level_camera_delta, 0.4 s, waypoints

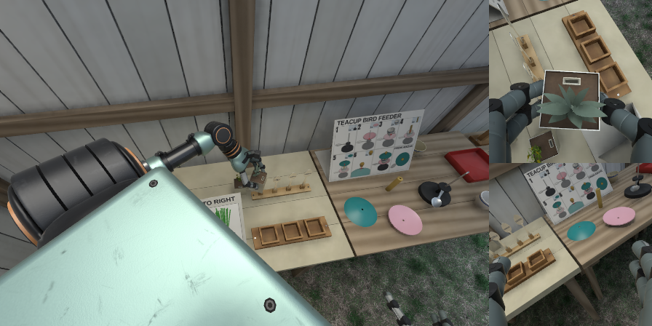R 427 643 12, 16 37 91, 92 29 -28, 126, tips 0 -75 146, 12 74 147, -12 74 147. L 48 657 401, 54 82 -18, -31 0 -95, 46, tips 0 32 145, 12 -31 146, -12 -31 146. Base. Camera 882, 0 81 58, 100 0 0

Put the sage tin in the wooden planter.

R500500500500500500500t500500500 L558523474500553500485t500474491i500522494m500522494 B500500500
